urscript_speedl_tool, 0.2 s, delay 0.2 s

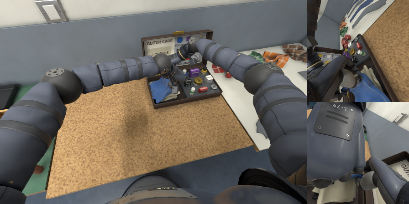R 66 524 541, -10 99 -2, -99 -10 3, 0, tips 15 41 122, 17 56 124, 7 45 63, -10 43 56, -22 42 51. L 99 513 454, -16 97 21, -92 -7 -38, 0, tips 15 -40 124, 17 -55 124, 7 -46 62, -10 -44 55, -22 -42 51. Base. Head -8 55. Camera 626, 0 82 58, 100 0 0

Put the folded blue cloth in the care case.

speedl(in_tool([-0.019, -0.069, 0.029, 0.00, 0.00, 0.00]), a=5) # right
rq_move(255) # right
set_thumb([0.000, 0.000, 0.000]) # right
set_index([0.000, 0.000, 0.000]) # right
set_middle([0.000, 0.000, 0.000]) # right
set_ring([0.000, 0.000, 0.000]) # right
set_little([0.000, 0.000, 0.000]) # right
speedl(in_tool([0.023, -0.074, 0.035, 0.00, 0.00, 0.00]), a=5) # left
rq_move(255) # left
set_thumb([0.000, 0.000, 0.000]) # left
set_index([0.000, 0.000, 0.000]) # left
set_middle([0.000, 0.000, 0.000]) # left
set_ring([0.000, 0.000, 0.000]) # left
set_little([0.000, 0.000, 0.000]) # left
set_base([0.000, 0.000, 0.00])
set_head([0.00, 0.00])
